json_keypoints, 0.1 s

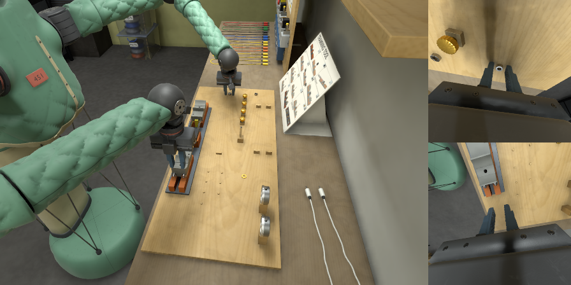R 667 -236 163, 0 0 -100, 100 1 0, 21. L 751 381 26, 0 31 -95, -100 -1 0, 25. Base. Camera 866 -743 720, -13 73 -67, 99 15 -3
{"right": {"points": [666.4, -236.2, 282.6, 646.5, -236.7, 162.5, 687.6, -236.2, 162.7]}, "left": {"points": [751.0, 343.8, 140.6, 728.1, 380.8, 26.5, 773.2, 381.3, 26.5]}, "base": [0.0, 0.0, 0.000]}

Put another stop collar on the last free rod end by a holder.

{"right": {"points": [666.3, -236.0, 282.6, 646.4, -236.7, 162.5, 687.4, -236.2, 162.7]}, "left": {"points": [750.9, 344.1, 140.1, 737.3, 380.9, 26.0, 764.1, 381.2, 26.0]}, "base": [0.0, -0.1, 0.000]}
